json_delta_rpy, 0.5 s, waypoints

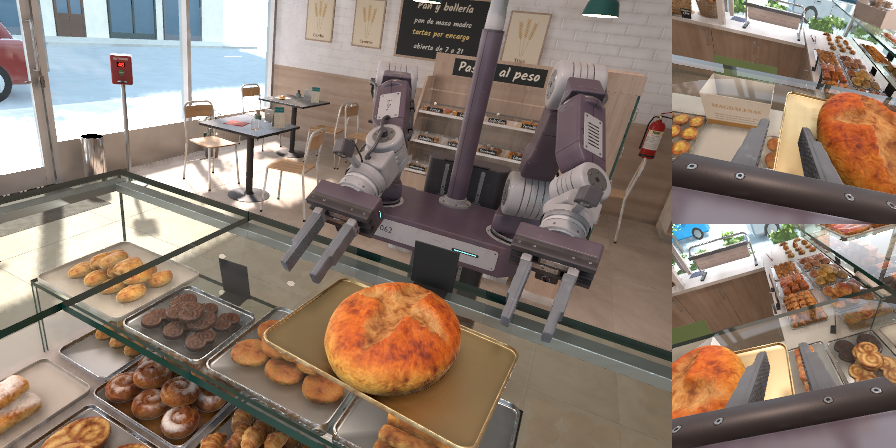R 682 -48 78, 85 -7 -53, -8 -100 0, 40. L 616 256 75, 86 -6 -50, -7 -100 0, 40. Camera 1183 241 400, -82 -40 -40, -48 87 10

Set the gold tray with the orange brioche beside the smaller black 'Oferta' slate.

{"right": {"position": {"x": -35.0, "y": 2.7, "z": 42.6}, "rotation": {"roll": 0.0, "pitch": 0.1, "yaw": 0.0}}, "left": {"position": {"x": -34.2, "y": 2.8, "z": 43.2}, "rotation": {"roll": 0.0, "pitch": 0.1, "yaw": -0.4}}}
